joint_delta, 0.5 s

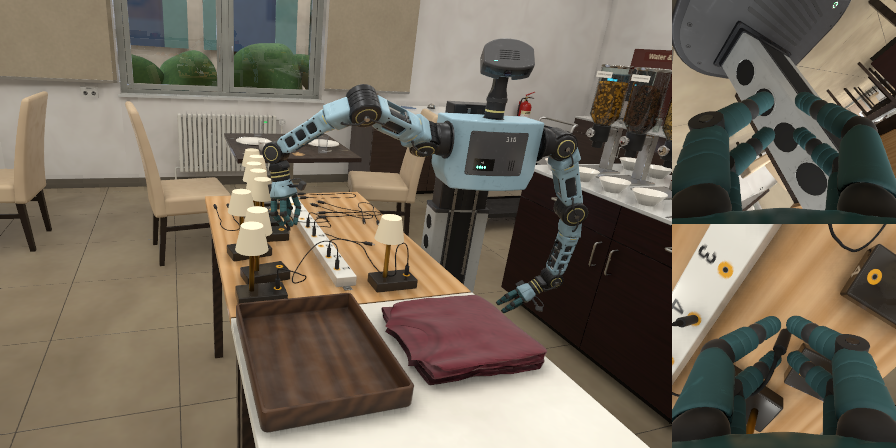R joints -45 130 -81 83 -127 -68 -78, 123 -662 919, 17 19 -97, 76 -65 0, 4, tips 18 -10 131, 19 10 131, -19 11 131, -19 -10 132. L joints -5 34 -98 34 7 50 -146, -26 223 508, -10 -77 -63, 66 -53 53, 17, tips 19 17 131, 19 -17 131, -19 -16 131, -19 17 131. Torso joints 701. Base. Camera 1550 -751 1465, -92 16 -36, 14 99 7

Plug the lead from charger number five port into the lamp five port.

R588385410442583348566499i500500501m500499500r500500500 L500500500500500499500501t500500499i500499499m500500500r500500500 B500500500
